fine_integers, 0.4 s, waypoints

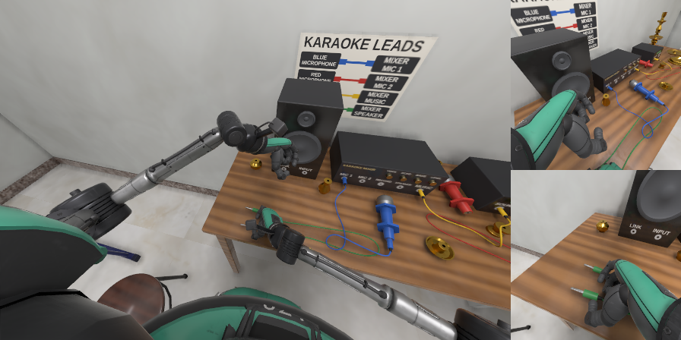R 353 93 11, -3 51 -86, 100 3 -1, 22, tips 16 21 107, 17 73 107, 7 43 73, -10 40 66, -21 39 59. L 439 2 227, -20 -48 -86, -93 36 1, 16, tips 17 -25 106, 17 -69 108, 6 -44 74, -10 -40 66, -21 -39 59. Base. Head 14 45. Camera 102 20 594, 65 17 -74, 24 -97 -1
35271,9253,1097,-18867,-19376,-5039,2205,1618,2084,10736,1674,7265,10699,663,4314,7342,-961,4049,6573,-2144,3947,5902,43896,228,22683,15061,-21873,4027,1650,1719,-2476,10620,1708,-6897,10774,649,-4356,7395,-975,-4009,6605,-2146,-3933,5932,0,0,0,2445,7856

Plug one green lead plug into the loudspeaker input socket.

34802,9174,255,-18866,-19376,-5046,1546,1730,2569,10501,1802,6523,10620,662,4402,7321,-1061,4048,6612,-2057,3942,5869,43894,216,22682,15062,-21874,4026,1657,1710,-2453,10612,1678,-6867,10783,649,-4369,7362,-979,-4022,6576,-2135,-3935,5970,2,1,0,2445,7853
